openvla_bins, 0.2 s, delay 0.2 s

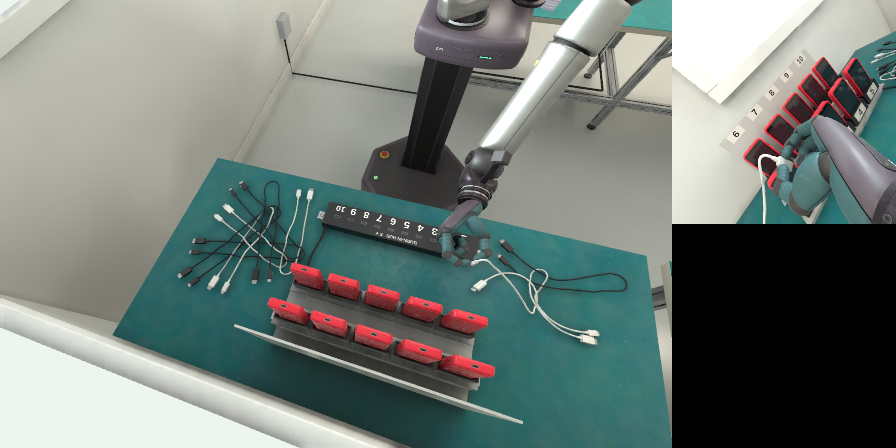R 259 81 580, 23 92 -32, -97 23 -5, 2, tips 17 34 107, 19 57 109, 7 45 63, -10 43 56, -22 42 51. Base. Camera 754, -6 -45 -89

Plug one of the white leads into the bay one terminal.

128 135 119 125 143 152 0 129 128 127 128 128 128 128 128 128 128 128 128 128 128 128 128 128 128
